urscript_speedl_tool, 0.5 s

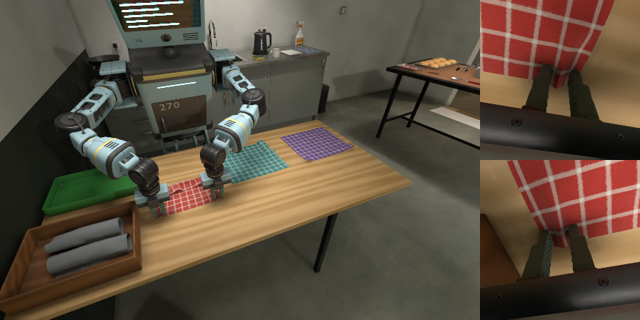R -333 667 589, -1 100 4, 94 0 33, 22. L -117 667 675, -2 100 5, 94 1 35, 22. Base. Camera 681, -2 59 81, 100 4 0

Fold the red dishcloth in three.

speedl(in_tool([0.001, 0.009, -0.001, 0.01, 0.01, 0.00]), a=5) # right
rq_move(236) # right
speedl(in_tool([0.000, -0.009, 0.000, 0.00, 0.01, 0.00]), a=5) # left
rq_move(235) # left
set_base([0.000, 0.000, 0.000])
